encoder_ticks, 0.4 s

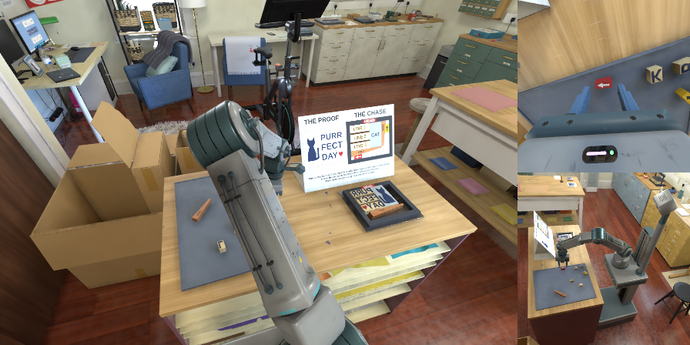R joints -22 46 -45 104 42 49 59, 558 -90 62, -1 0 -100, -98 22 1, 50. Torso joints 561. Base. Camera 3 126 719, 72 -21 -67, -29 -96 0
1797,2569,1540,3231,2525,2602,2723,50,561,0,0,2048

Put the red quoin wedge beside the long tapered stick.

1812,2592,1563,3234,2546,2576,2711,50,561,0,0,2048
